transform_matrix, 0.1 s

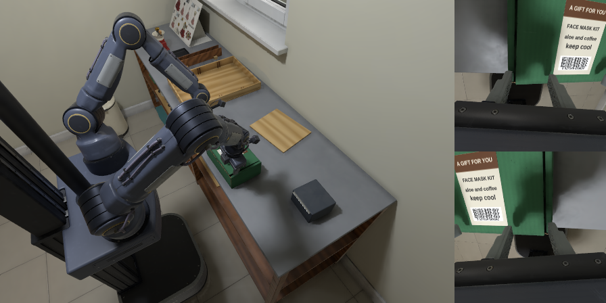R 479 -86 121, -1 21 -98, 5 -98 -21, 55. L 471 84 119, 1 -21 -98, 4 -98 21, 55. Base. Camera 222 -632 936, 26 58 -77, 88 -47 -6
right matrix: 0.999 0.046 -0.010 0.479 0.047 -0.976 0.213 -0.086 0.000 -0.213 -0.977 0.121; gripper: 0.055
left matrix: 0.999 0.041 0.006 0.471 0.041 -0.978 -0.206 0.084 -0.002 0.206 -0.978 0.119; gripper: 0.055
base: 0.000 0.000 0.000

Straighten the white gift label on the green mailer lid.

right matrix: 0.999 0.045 -0.010 0.479 0.046 -0.976 0.213 -0.085 0.000 -0.213 -0.977 0.109
left matrix: 0.999 0.040 0.012 0.472 0.041 -0.976 -0.212 0.084 0.003 0.212 -0.977 0.108
